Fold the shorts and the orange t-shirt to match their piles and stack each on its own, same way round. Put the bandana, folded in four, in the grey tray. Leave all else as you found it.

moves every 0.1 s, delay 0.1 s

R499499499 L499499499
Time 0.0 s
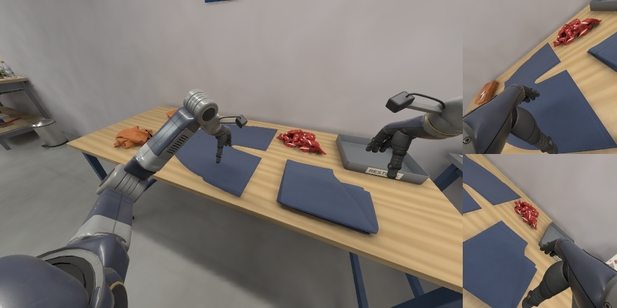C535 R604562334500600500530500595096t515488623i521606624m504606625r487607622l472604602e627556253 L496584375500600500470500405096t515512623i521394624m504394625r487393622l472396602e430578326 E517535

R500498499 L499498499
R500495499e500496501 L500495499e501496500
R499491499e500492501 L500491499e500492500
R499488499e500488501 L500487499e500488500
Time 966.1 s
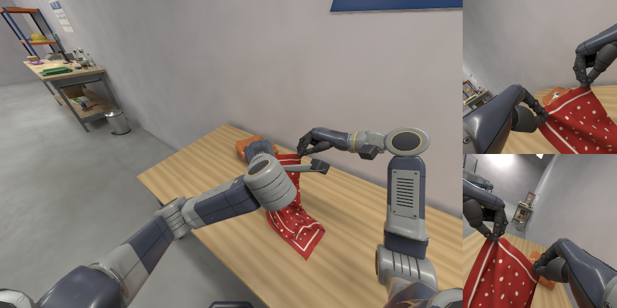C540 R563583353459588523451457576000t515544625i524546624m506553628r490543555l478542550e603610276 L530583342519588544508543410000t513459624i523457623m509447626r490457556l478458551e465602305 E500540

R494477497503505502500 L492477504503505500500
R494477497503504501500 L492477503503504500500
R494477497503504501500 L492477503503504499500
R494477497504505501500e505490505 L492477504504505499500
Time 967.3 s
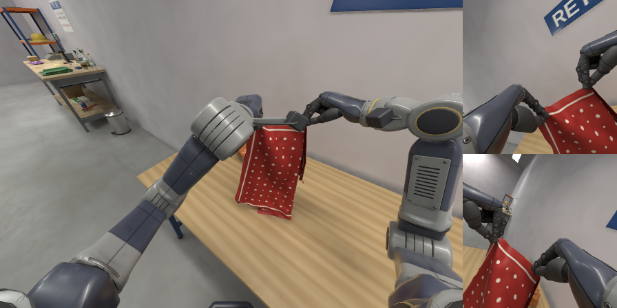C540 R556553352460581543471444578000t515544625i524546624m506553628r490543555l478542550e608597284 L521553349529581551490556418000t513459624i523457623m509447626r490457556l478458551e458590312 E500540

R494477498504505502500 L493476503504505499500
R493477498503505501500 L493477503503505500500
R494477498503504501500 L494478503503504500500
R495481498503503501500 L495482502503503499500
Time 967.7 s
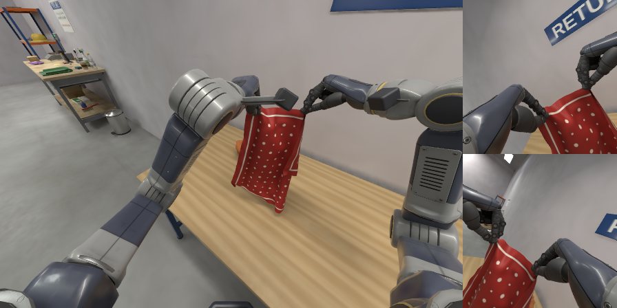C540 R554543352462578550477440577000t515544625i524546624m506553628r490543555l478542550e609590288 L519543351534578552484560421000t513459624i523457623m509447626r490457556l478458551e456584314 E500540

R496486498502503501500 L496486501502503499500
R497493498 L497492500
R498497499
hold
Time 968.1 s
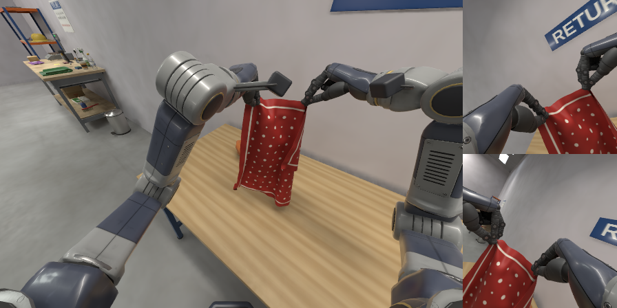C540 R553538351462576553481438576000t515544625i524546624m506553628r490543555l478542550e609586291 L518538351536577553482561423000t513459624i523457623m509447626r490457556l478458551e455582315 E500540

hold
hold
hold
hold
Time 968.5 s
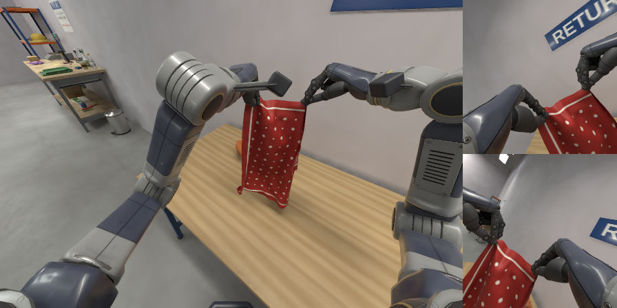C540 R553538352462576553480438576000t515544625i524546624m506553628r490543555l478542550e609586291 L518538351536577553482561423000t513459624i523457623m509447626r490457556l478458551e455582315 E500540

L498500498
hold
hold
hold
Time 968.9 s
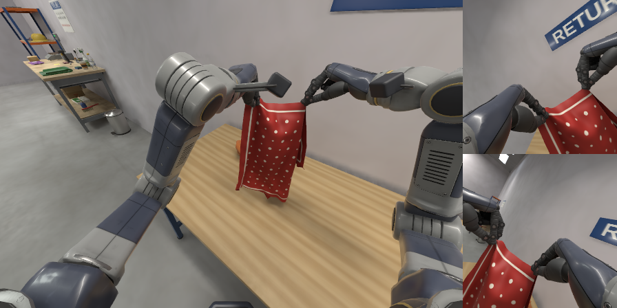C540 R553538352462576553480438576000t515544625i524546624m506553628r490543555l478542550e609586291 L518538351536577553482561423000t513459624i523457623m509447626r490457556l478458551e455582315 E500540

hold
hold
hold
hold
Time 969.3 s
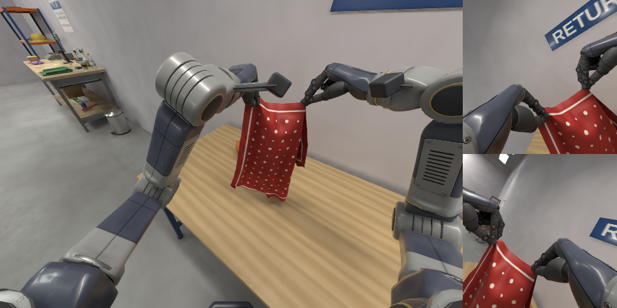C540 R553538352462576553480438576000t515544625i524546624m506553628r490543555l478542550e609586291 L518538351536577553482561423000t513459624i523457623m509447626r490457556l478458551e455582315 E500540

hold
hold
hold
hold
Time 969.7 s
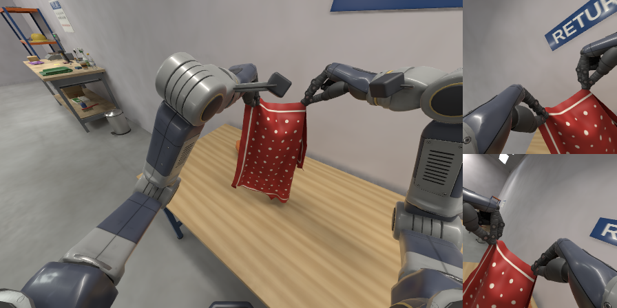C540 R553538352462576553480438576000t515544625i524546624m506553628r490543555l478542550e609586291 L518538351536577553482561423000t513459624i523457623m509447626r490457556l478458551e455582315 E500540

hold
hold
hold
hold
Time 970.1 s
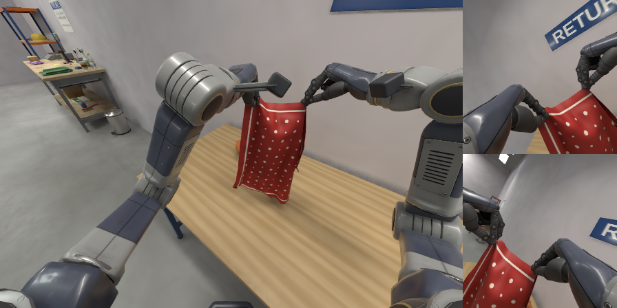C540 R553538352462576553480438576000t515544625i524546624m506553628r490543555l478542550e609586291 L518538351536577553482561423000t513459624i523457623m509447626r490457556l478458551e455582315 E500540

hold
hold
hold
hold
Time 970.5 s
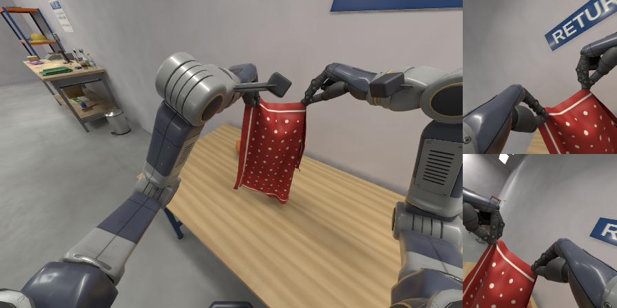C540 R553538352462576553480438576000t515544625i524546624m506553628r490543555l478542550e609586291 L518538351536577553482561423000t513459624i523457623m509447626r490457556l478458551e455582315 E500540

hold
hold
hold
hold
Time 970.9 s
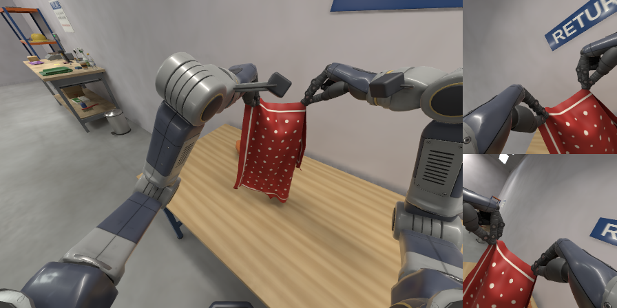C540 R553538352462576553480438576000t515544625i524546624m506553628r490543555l478542550e609586291 L518538351536577553482561423000t513459624i523457623m509447626r490457556l478458551e455582315 E500540

hold
hold
hold
hold
hold
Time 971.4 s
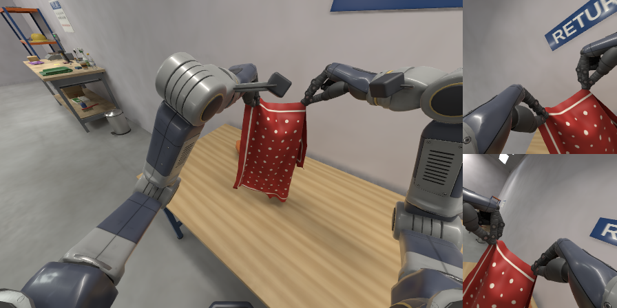C540 R553538352462576553480438576000t515544625i524546624m506553628r490543555l478542550e609586291 L518538351536577553482561423000t513459624i523457623m509447626r490457556l478458551e455582315 E500540

hold
hold
hold
hold
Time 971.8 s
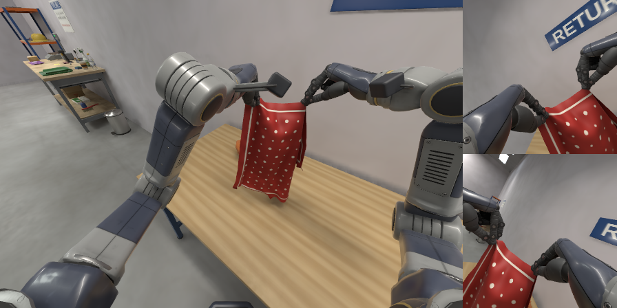C540 R553538352462576553480438576000t515544625i524546624m506553628r490543555l478542550e609586291 L518538351536577553482561423000t513459624i523457623m509447626r490457556l478458551e455582315 E500540

hold
B499500498
B497502491
B494504479
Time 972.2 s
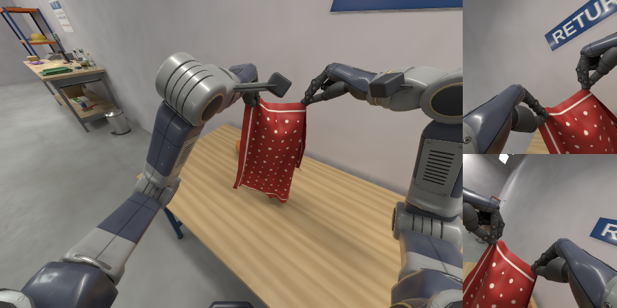C540 R553538352462576553480438576000t515544625i524546624m506553628r490543555l478542550e609586290 L518539351536577553482561423000t513459624i523457623m509447626r490457556l478458551e455582315 E500540

B491507466
B488509455
B485511446
B482513437
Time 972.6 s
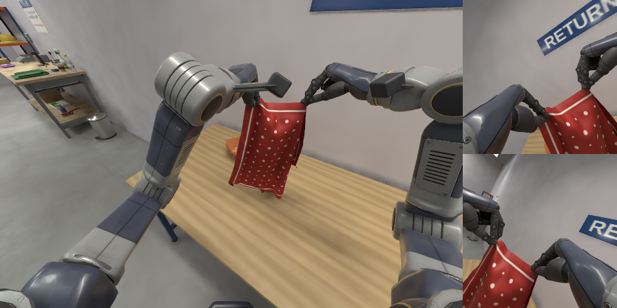C540 R553538351462576553480438576000t515544625i524546624m506553628r490543555l478542550e609585290 L518538351536577553482561423000t513459624i523457623m509447626r490457556l478458551e455582314 E500540

B480514430
B480515426
B480516424
B479516424
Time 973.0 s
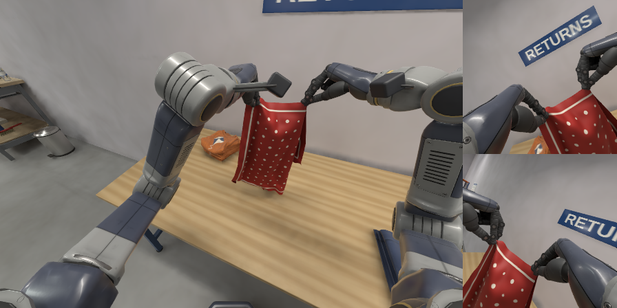C540 R553538351462576553480438576000t515544625i524546624m506553628r490543555l478542550e609586291 L518538351536577553482562423000t513459624i523457623m509447626r490457556l478458551e455582315 E500540

B479515426
B481514430
B483513436
B485512444
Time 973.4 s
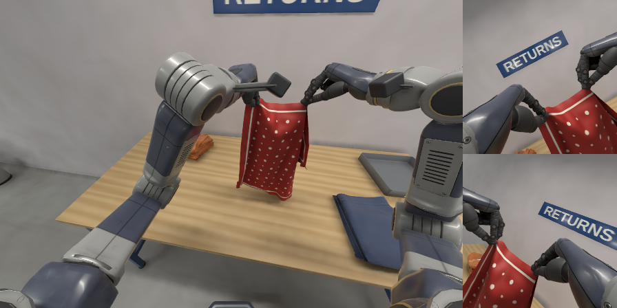C540 R553538352462576553480438576000t515543625i524546624m506553628r490543555l478542550e609586291 L518538351536577553482561423000t513459624i523457623m509447626r490457556l478458551e455582315 E500540

B487509454
B490507465
B493504477
B497502490
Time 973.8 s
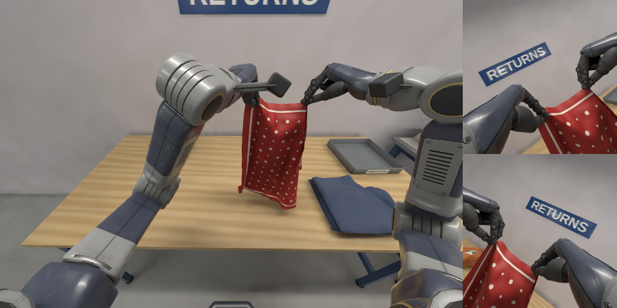C540 R553538352462576553480438576000t515543625i524546624m506553628r490543555l478542550e609586291 L518538352536577553482561423000t513459624i523457623m509447626r490457556l478458551e455582315 E500540

hold
hold
hold
hold
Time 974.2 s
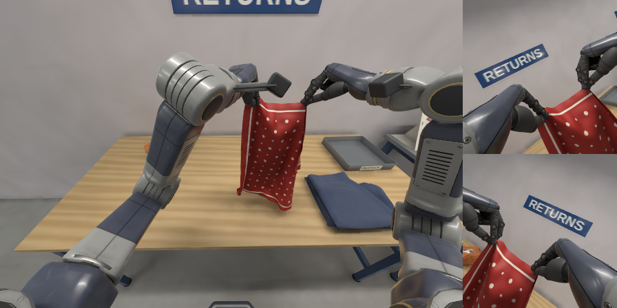C540 R553538352462576553481438576000t515543625i524546624m506553628r490543555l478542550e609586291 L518539352536577553482561423000t513459624i523457623m509447626r490457556l478458551e455582315 E500540

hold
hold
hold
hold
